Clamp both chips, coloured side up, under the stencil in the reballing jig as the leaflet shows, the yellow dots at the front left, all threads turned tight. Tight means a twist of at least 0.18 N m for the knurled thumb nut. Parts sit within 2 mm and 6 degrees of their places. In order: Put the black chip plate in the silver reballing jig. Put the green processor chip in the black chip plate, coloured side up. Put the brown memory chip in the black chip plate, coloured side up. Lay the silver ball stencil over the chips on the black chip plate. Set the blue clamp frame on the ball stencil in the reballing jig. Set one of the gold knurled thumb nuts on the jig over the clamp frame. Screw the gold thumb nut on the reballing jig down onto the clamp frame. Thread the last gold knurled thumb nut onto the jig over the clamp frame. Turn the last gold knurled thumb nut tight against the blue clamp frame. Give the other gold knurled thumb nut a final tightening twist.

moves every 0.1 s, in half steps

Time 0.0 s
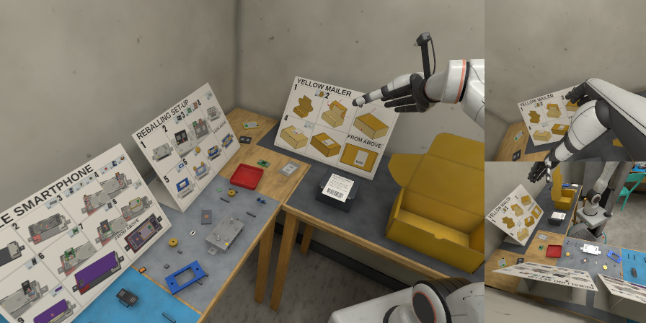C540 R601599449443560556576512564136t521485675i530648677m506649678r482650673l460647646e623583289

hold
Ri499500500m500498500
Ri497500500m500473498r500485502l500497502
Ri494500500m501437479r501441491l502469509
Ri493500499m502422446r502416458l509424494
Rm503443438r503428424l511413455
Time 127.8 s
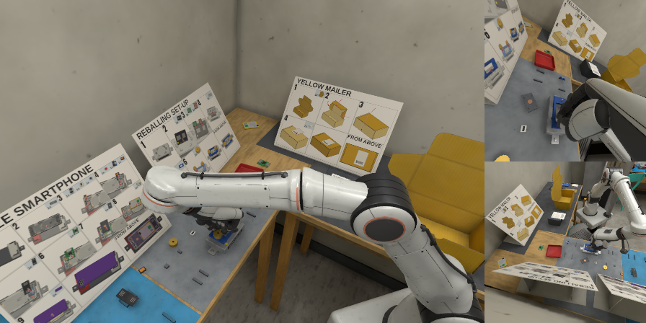C540 R486672383499600501581500559000t533564671i532577677m509584679r485561579l469559572e564597337

hold
Rt492515494
Rt494514494i498485494
Rt493506498i499491496m499486493r500499502l501499502
Rt490490503i500504499m500498497r500498505l501498505
Rt488479505i500509499m500506498r500497511l502496509
Rt488478506i501511501m500507499r500498507l501497509
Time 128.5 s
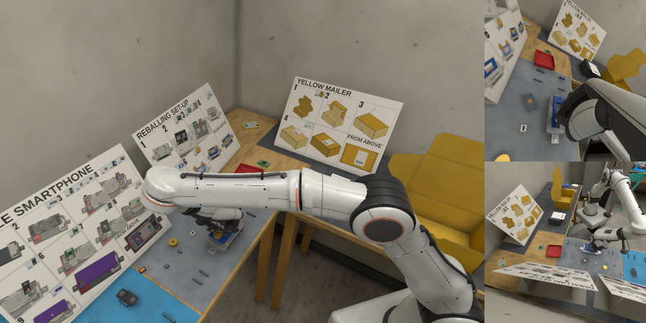C540 R486672383499600501581500559007t532558673i534584677m509588678r486558587l470556579e563597337

Rt486477505i500508501m500506499
R503504495499500498500t488484503m500504500r500500503
Rt497496500m500501500l500500502
R503498500t501502500m500499501r500500503
Rm500498500r500500503
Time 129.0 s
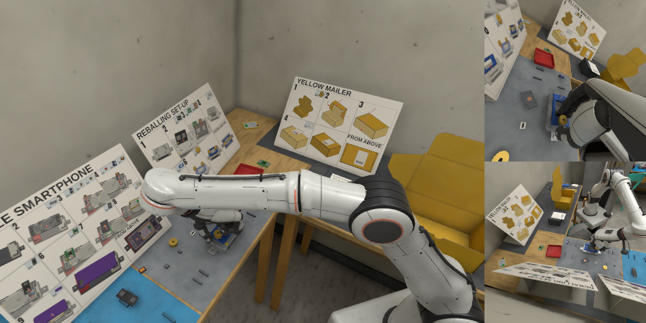C540 R486673381500600500581500559029t520540677i533590678m509592678r486558592l469555584e563598336

Rt502503500
hold
hold
R500468500502498503500t500495500i500506500m500505500
R497442500503496508500
R492440496509490518500m500505500
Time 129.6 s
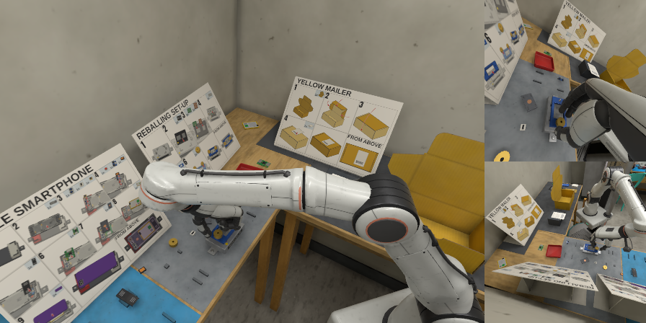C540 R485666382497600502580501560035t521538677i533594678m509594678r486558594l469555584e565596336

R483458495515482526500
R469468494521474530500
R452476494524466530500
R428492493519452518500
R409508495516442500500
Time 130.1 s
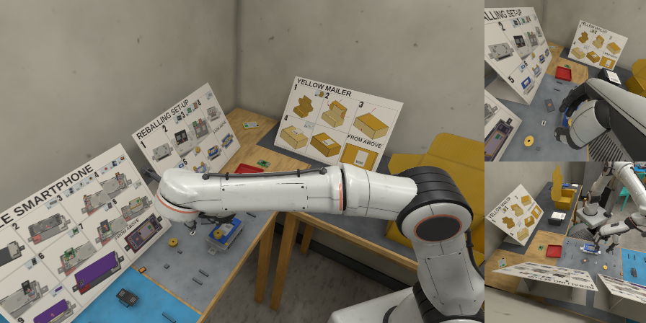C540 R475658381474596513563507577038t521537677i533596678m509596678r486558594l469555584e577587330

R411526497505446483500
R429538500496458472500
R450544504491472469500
R464548503489480470500
R478552502491488479500
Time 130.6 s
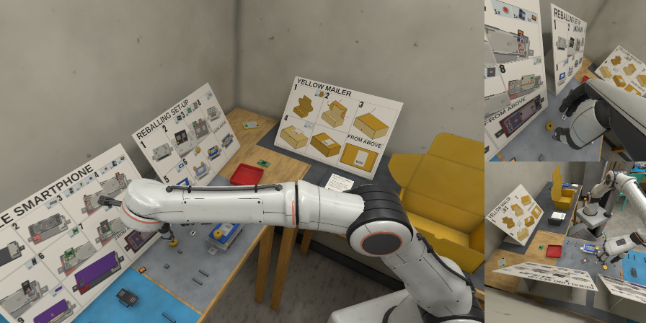C540 R456669380494600503527499596038t521537677i533596678m509596678r486558594l469555584e558601332

R488548501496494488500
R496528501
R500508500500498500500
hold
R502498499498500501500
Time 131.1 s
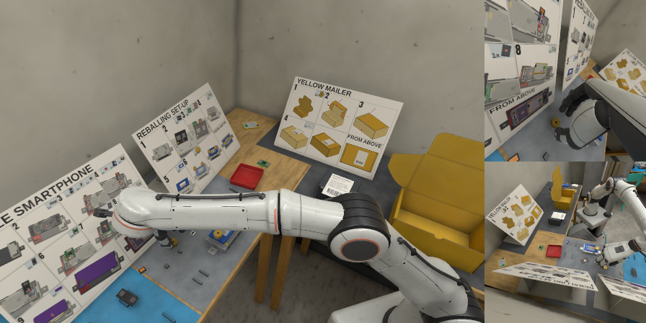C540 R454676381500600501524499597038t521537677i533596678m509596678r486558594l469555584e554606333

R502498499
hold
hold
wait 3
R497518500
R493538501
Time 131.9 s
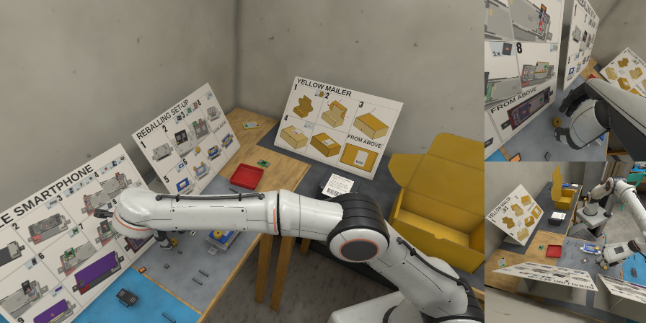C540 R454677380500600500524500597038t521537677i533596678m509596678r486558594l469555584e554606333

R496542501
R500528500
R502512499
Rt501500500
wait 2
R502502499t502499500
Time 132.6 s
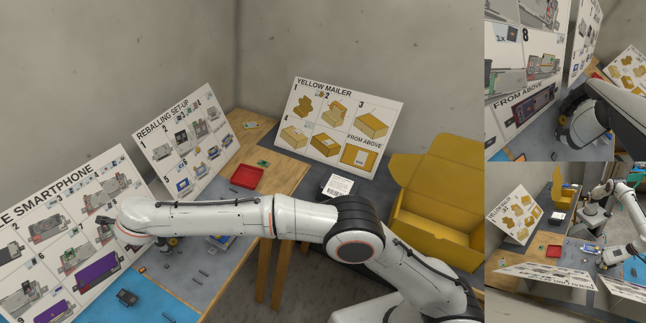C540 R453683381499600500524500597038t520537677i533596678m509596678r486558594l469555584e552608334

R502500499
R502498499
hold
hold
Rt500505500i500495500m500496500
hold
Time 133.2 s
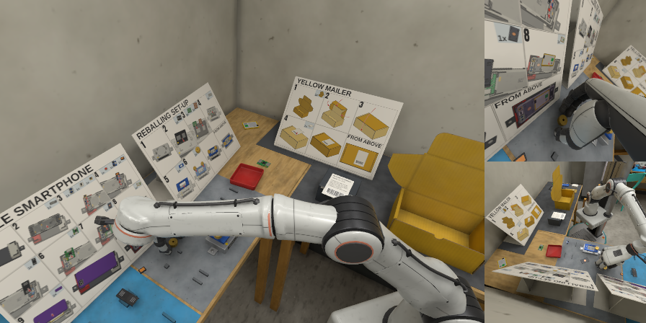C540 R453683380500600500524500597034t522538677i533594678m509595678r486558594l469555584e552608334

Rt499505500i500495500m500496500
Rt499504500i500495500m500496500
Rt499504500i500495500m500496500
Rt500504500i500495500m500496500
Rt500505500i500495500m500496500
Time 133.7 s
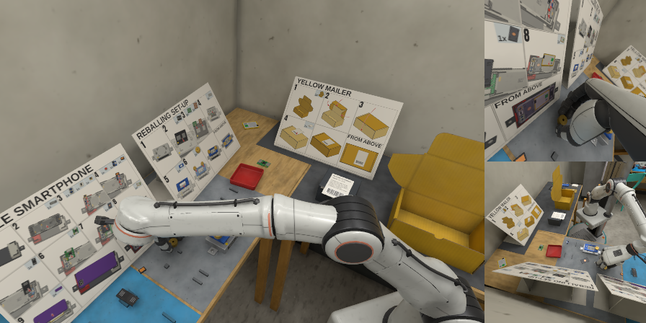C540 R453683380500600500524500597022t521544677i534586678m509588678r486558594l469555584e552608334

Rt500505500i500495500m500496500
R502500499t500501500i500499500m500495500
Rt500504499i500498499m500499500
Rt501509497i499496498m500497498r500500497l501501498
Rt501515495i499493497m500495497r500500496l501501496
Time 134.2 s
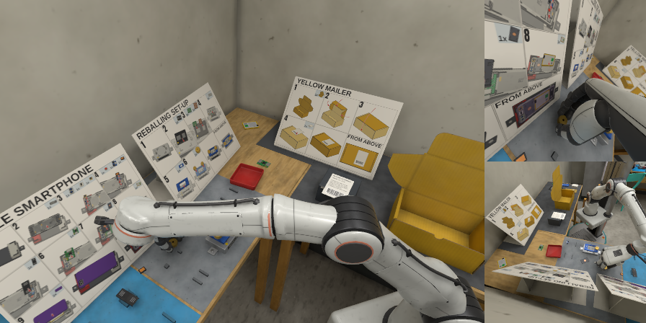C540 R453683380500600500524500597018t521546677i534584678m509586678r486558592l470556583e552608334

Rt501516495i499492498m500494497r500500496
Rr500500496l501501496
Rr500500496l501501497
Rt502514496r500501496l501501497
Rm500493497r500501496l500501497
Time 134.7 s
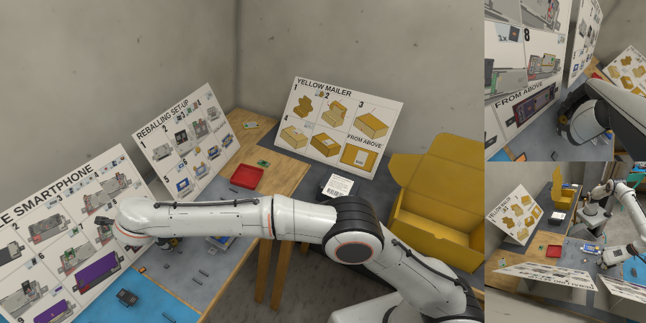C540 R453683380500600500524500597016t521547676i534583678m509586678r486558586l470557578e552608333

R503492500
R503480500r500501496l500501497
R502464503504498502500
R502454506511492507500r499501496l500501497
R504452512521486514500
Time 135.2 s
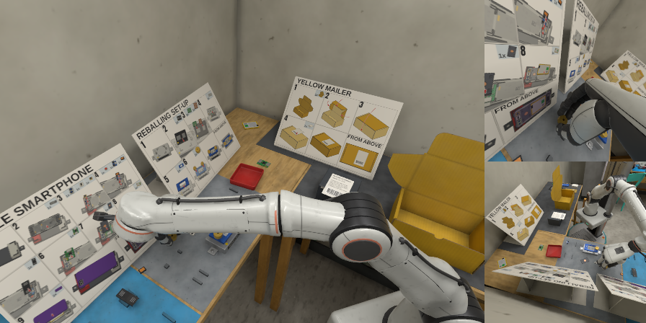C540 R453675382496600505520496598016t521547676i534583678m509586677r486559581l469559573e555605333

R506462518530482519500
R509470521537478522500t503514496m499493497r500502499
R511476524540474519500
R521478530543468512500
R530480538541460503500
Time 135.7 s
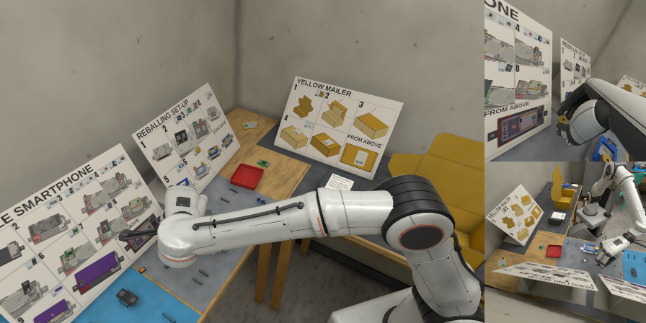C540 R455668390477590536498463593016t522547676i534583678m509586677r486561580l469559573e571591329

R546480543537450492500
R567482544527444476500
R587488536515444468500
R599492529507448467500
R593496518498456468500
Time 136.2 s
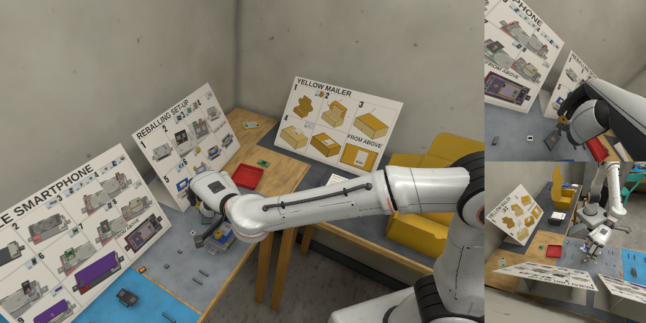C540 R475665400478589539445456571016t522547676i534583678m508586677r486561580l469559573e598579330

R571496510489468473500
R548496506484480480500
R537496504483486485500
R531496504484488487500
R528496503484490487500
